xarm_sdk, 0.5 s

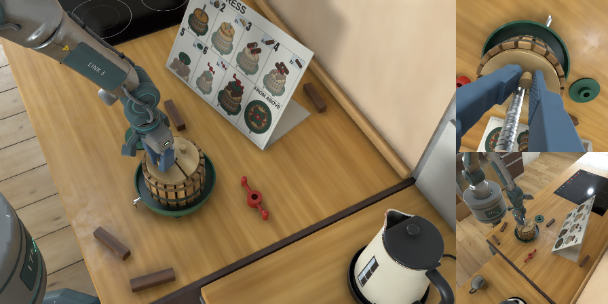R 491 128 140, 8 2 -100, -49 87 -3, 16. Base. Camera 474 -598 1166, 14 56 -81, 97 -24 1
arm.set_servo_cartesian([490.9, 127.7, 139.6, -178.5, 4.6, -150.4])
arm.set_gripper_position(154)
base.move(0.0, 0.0, 0.0)

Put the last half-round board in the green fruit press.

arm.set_servo_cartesian([490.1, 128.0, 139.3, -178.5, 4.6, -150.4])
arm.set_gripper_position(250)
